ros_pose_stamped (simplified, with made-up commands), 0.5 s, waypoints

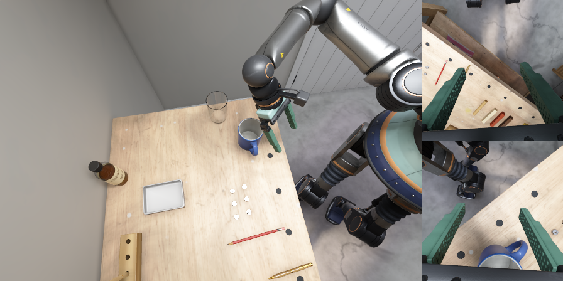R 253 -396 128, -1 53 -85, 100 2 0, 79. L 347 -21 377, 0 0 -100, 0 100 0, 80. Camera 550 -378 689, -26 -30 -92, -62 78 -8
right_pose: {position: {x: 0.2534, y: -0.3959, z: 0.1279}, orientation: {x: -0.672, y: -0.687, z: -0.194, w: 0.198}}
right_gripper: {position: 0.0792}
left_pose: {position: {x: 0.3470, y: -0.0205, z: 0.3771}, orientation: {x: 0.000, y: -1.000, z: 0.000, w: 0.000}}
left_gripper: {position: 0.0800}

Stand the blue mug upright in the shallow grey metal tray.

right_pose: {position: {x: 0.2466, y: -0.4586, z: 0.1378}, orientation: {x: -0.760, y: -0.588, z: -0.219, w: 0.170}}
right_gripper: {position: 0.0440}
left_pose: {position: {x: 0.3469, y: -0.0205, z: 0.3772}, orientation: {x: 0.000, y: -1.000, z: 0.000, w: 0.000}}
